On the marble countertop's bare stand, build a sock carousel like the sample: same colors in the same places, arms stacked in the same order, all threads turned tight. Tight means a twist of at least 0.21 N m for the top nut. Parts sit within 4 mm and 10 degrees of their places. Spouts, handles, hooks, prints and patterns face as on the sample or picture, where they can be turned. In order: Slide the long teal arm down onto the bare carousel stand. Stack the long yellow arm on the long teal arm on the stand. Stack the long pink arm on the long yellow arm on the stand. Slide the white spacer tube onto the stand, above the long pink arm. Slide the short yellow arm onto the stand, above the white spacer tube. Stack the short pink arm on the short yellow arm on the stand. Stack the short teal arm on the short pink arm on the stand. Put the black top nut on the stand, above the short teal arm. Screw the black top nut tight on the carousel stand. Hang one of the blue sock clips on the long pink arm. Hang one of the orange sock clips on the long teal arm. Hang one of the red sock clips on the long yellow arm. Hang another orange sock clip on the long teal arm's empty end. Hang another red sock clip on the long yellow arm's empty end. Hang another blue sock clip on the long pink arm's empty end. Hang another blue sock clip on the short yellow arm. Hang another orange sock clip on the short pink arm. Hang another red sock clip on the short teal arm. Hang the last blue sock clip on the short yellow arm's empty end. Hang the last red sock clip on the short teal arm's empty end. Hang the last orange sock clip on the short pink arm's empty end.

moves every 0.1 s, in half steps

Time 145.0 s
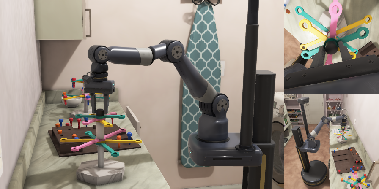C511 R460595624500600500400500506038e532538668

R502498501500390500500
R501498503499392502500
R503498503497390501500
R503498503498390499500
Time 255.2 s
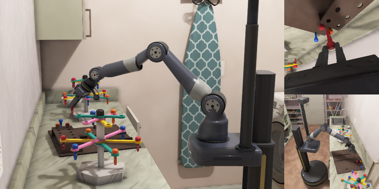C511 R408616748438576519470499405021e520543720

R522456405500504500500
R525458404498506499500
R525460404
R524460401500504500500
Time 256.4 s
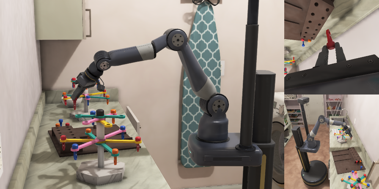C511 R424592683440576525460499408021e538527690

R524466401498504499500
R526468402498504499500
R526472402500504500500
R524474401500506500500
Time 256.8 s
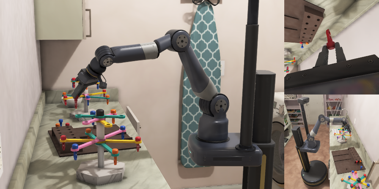C511 R429585661441576527457499410021e540527681

R524474401
R526474402499504502500
R526478402499504502500
R525482404500504500500
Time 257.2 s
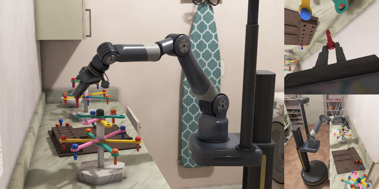C511 R435580638442576529453498412021e539532670

R522490411500504500500
R516502435
R512510457500502500500
R508506482
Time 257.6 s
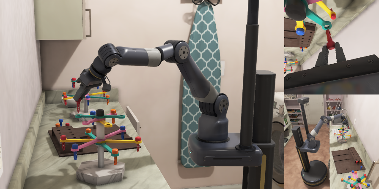C511 R438581625443576531451499413021e537538661

R503500497
hold
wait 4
R502498505
hold
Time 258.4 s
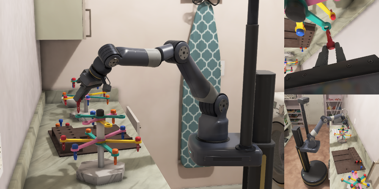C511 R438581625443576531452499413021e537538661

hold
hold
R503508503
R504520506497502501500
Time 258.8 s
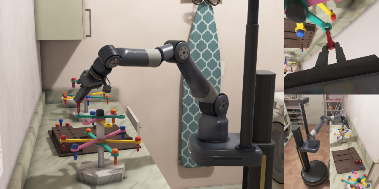C511 R438583625443576531451498413021e537538661

R502526505
R503530503
R503534503
R502530501
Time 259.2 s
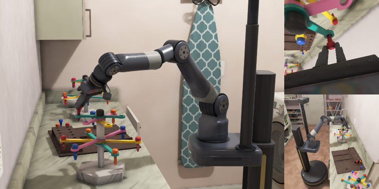C511 R438590626443576530451498413021e537538661

R502518501
hold
R503498503
hold
R503498503
R504506502
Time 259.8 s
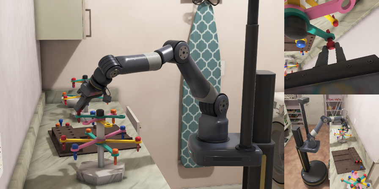C511 R438591626443576530451498413021e537538661

R504512500
R504514502
R501512503
R501506503
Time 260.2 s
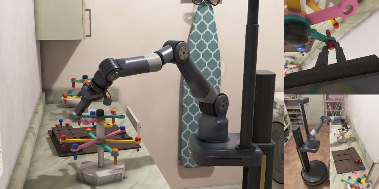C511 R438594626443576530451498413021e537538661

hold
hold
R504500502500500500517
hold
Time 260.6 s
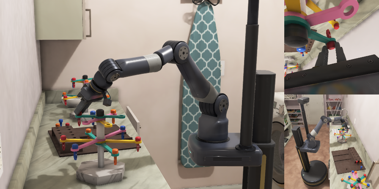C511 R438595625443576530451498413026e537538661

hold
hold
hold
hold
R501482503
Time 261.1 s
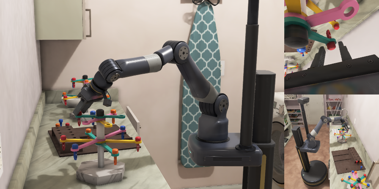C511 R438595625443576530451498413038e537538661

R500468504
R500468511
R497476516
R495482526502500501500
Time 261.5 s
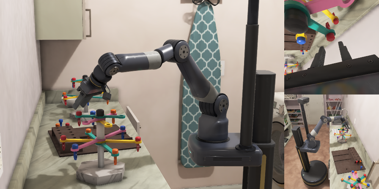C511 R437589628443576531451498413038e537537662

R489486539502498501500
R483490558501498503500
R478496575501498503500
R473502591501498503500
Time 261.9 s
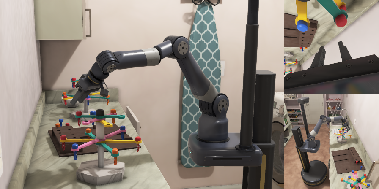C511 R433588641441575531452498412038e537534668

R472508599501498503500
R470512603501498503500
R470516603503498503500
R469520604503498503500
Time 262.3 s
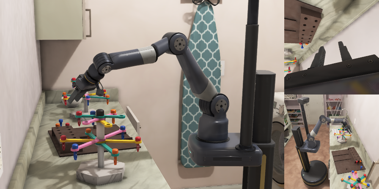C511 R425591663439573531454499411038e537530678

R470520603501498503500
R470522603500498504500
R471522601502498505500
R471524601503498503500
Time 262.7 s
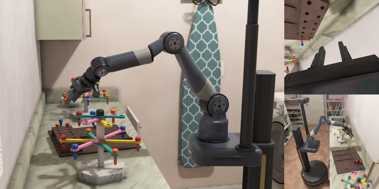C511 R418597685437571531455499411038e534530687

R469526600501496503500
R468526602501496503500
R470528603503498503500
R471528601503498503500
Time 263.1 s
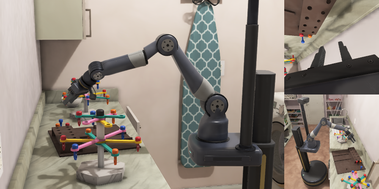C511 R411603707435570530458499409038e529533696

R472530599502498505500
R470530598
R471530596501498503500
R470530598503498503500
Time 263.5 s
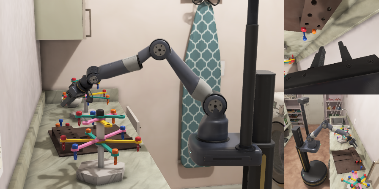C511 R403610729433568529459499409038e522539705

R472532599502498505500
R472534597502498505500
R472534597503498503500
R471536594503498503500
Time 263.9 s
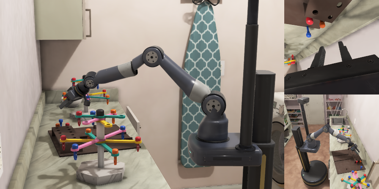C511 R396618750430566529461500408038e515548715

R471538596503498503500
R471538594500496504500
R472540593500496504500
R475544587503498503500
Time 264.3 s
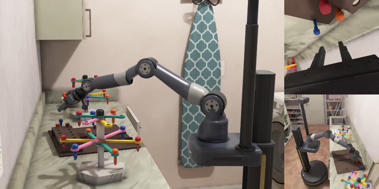C511 R389628771428564528463499407038e509563727

R478544575503498503500
R485538554
R491532535501500503500
R497516516
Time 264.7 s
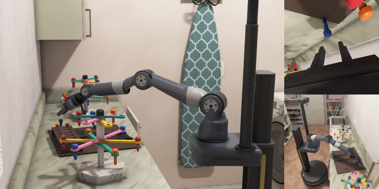C511 R386636782427562528464500407038e505579734

R501504503
hold
hold
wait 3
R502498496
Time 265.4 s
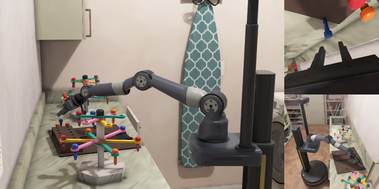C511 R386636782427562528464500407038e505580735

hold
hold
hold
R502514501
R504530502
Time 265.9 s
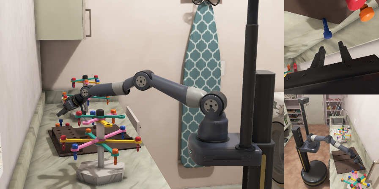C511 R385637781427562528464500407038e505580735

R504536502
R502526501
R503514499
R503504499
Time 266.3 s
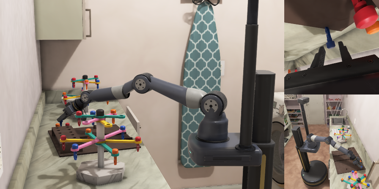C511 R386644782427562528464500407038e504584735

hold
hold
R503498499500500500462
hold
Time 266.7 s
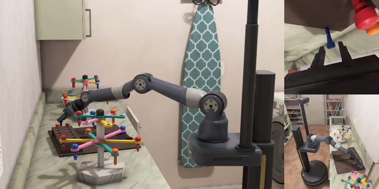C511 R386644782427562528464500407033e504584735

hold
hold
hold
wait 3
R503478499
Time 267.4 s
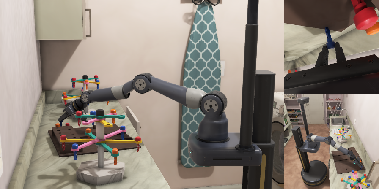C511 R386644782427562528464500407020e504584735

R504456495
R512436479
R519424462
R527420444
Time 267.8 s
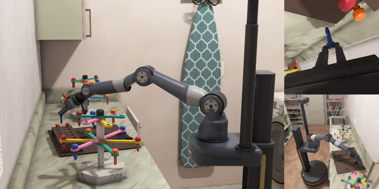C511 R388631777427562528464500407020e507572732

R534422432
R537428422
R537436420
R539440417
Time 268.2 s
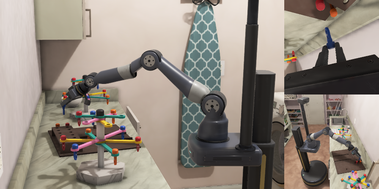C511 R395616761427562528464500407020e514551723

R542442414
R543444412
R543448412
R542450409
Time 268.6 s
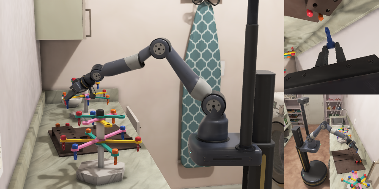C511 R404604742427562528464500407020e525536712

R543454412498500499500
R544456410
R545458408
R543458407
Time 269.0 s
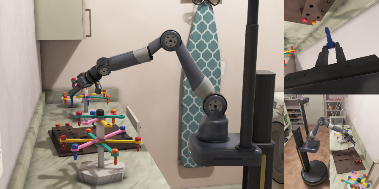C511 R414594722427562528463499407020e536527703

R544460410
R545462408
R546464406498502499500
R546466406
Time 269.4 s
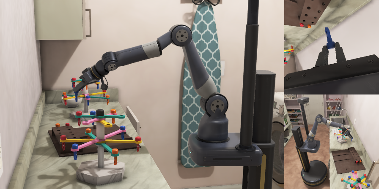C511 R424586701427562529463499407020e545522696

R546468406500500500500
R546468406
R545470408
R546470406
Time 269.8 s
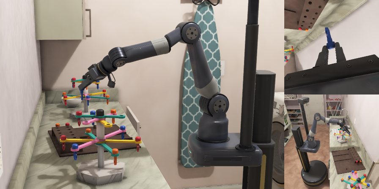C511 R434579680427562529462499407020e553519690

R545474404
R545476404
R546476406
R546478405
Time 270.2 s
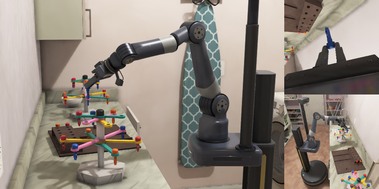C511 R444574659427562529462499407020e557518684

R547482403
R547488403500502500500
R546490405
R545494404
